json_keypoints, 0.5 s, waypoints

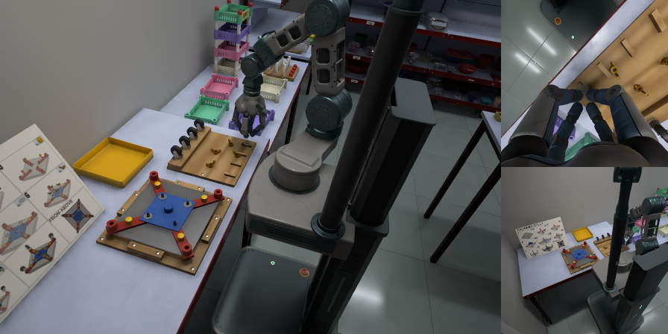R 278 -236 67, 0 0 -100, 100 0 0, 16, tips 0 -17 157, 17 0 158, 0 17 157, -18 0 158. Base. Camera 24 777 754, 17 -75 -63, -95 -29 9
{"arm": {"points": [277.7, -236.8, 187.4, 260.0, -236.4, 67.4, 295.6, -236.5, 67.4], "thumb": [0.0, -17.3, 157.3], "index": [17.5, 0.0, 157.5], "middle": [0.0, 17.3, 157.3], "ring": [-17.7, 0.0, 157.7]}, "base": [0.0, 0.0, 0.000]}

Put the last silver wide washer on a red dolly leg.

{"arm": {"points": [277.0, -236.4, 147.3, 258.7, -236.0, 27.4, 295.0, -236.2, 27.3], "thumb": [0.0, -16.9, 157.7], "index": [17.0, 0.0, 157.2], "middle": [0.0, 18.2, 158.1], "ring": [-17.2, 0.0, 157.4]}}
